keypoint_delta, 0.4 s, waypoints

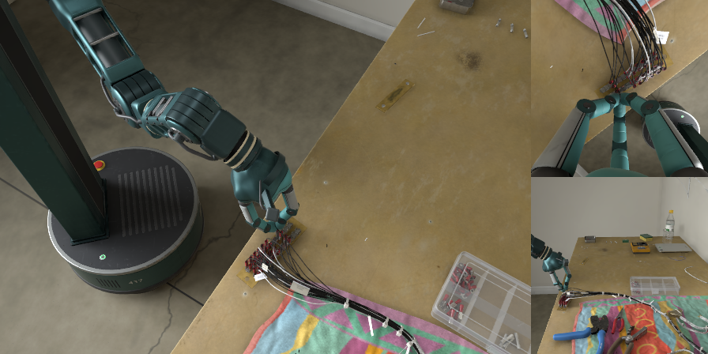R 17 683 377, 22 96 -18, -93 26 25, 0, tips 0 -6 153, 5 3 154, -5 3 152. Camera 731, 0 82 57, 100 0 0

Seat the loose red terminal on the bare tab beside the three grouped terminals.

R499504500528493493477508507t500521487i472484477m526485480
